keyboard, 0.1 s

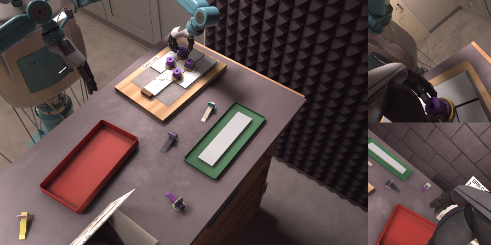R -339 881 866, 0 100 0, 69 0 -73, 96, tips 15 -12 123, 21 106 124, 4 106 125. L -44 1067 1189, -1 100 -1, 92 1 -39, 31, tips 15 -23 124, 24 -70 125, 6 -70 125. Base. Camera 1130, -3 79 62, 100 3 0

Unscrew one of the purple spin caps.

L> x1
